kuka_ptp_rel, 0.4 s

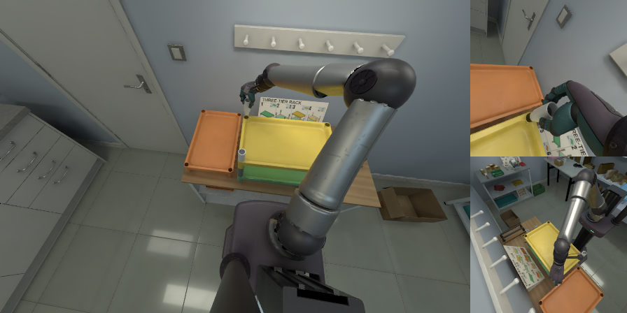R joints 15 43 40 85 -13 27 -25, 630 188 392, 0 0 -100, 72 69 0, 25, tips 15 24 124, 24 64 125, 6 66 125, -10 43 56, -21 40 52. Torso joints 871. Base. Camera 8 163 958, 48 7 -88, 14 -99 0

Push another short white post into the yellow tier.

PTP_REL {A1 -0.29, A2 1.48, A3 -0.70, A4 0.54, A5 -0.47, A6 -1.88, A7 -0.31}
GRIP(10.7)
